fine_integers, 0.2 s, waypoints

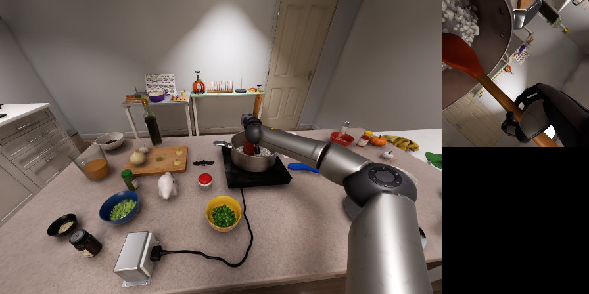R 727 -223 1179, 67 -72 -18, 73 68 -1, 7, tips 16 25 90, 15 52 91, 5 38 53, -8 37 47. Base. Head -6 35. Camera 139 -11 1465, 81 -8 -58, -10 -99 0
72653,-22276,117923,7077,16427,-6011,710,1609,2507,9046,1510,5174,9142,510,3781,5281,-834,3662,4710,0,0,0,-1001,6174

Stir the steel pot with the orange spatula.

73244,-23772,117994,7074,16418,-6000,0,1844,4819,7568,1996,2947,7505,511,3789,5282,-833,3670,4712,-21,-6,1,-1002,6167
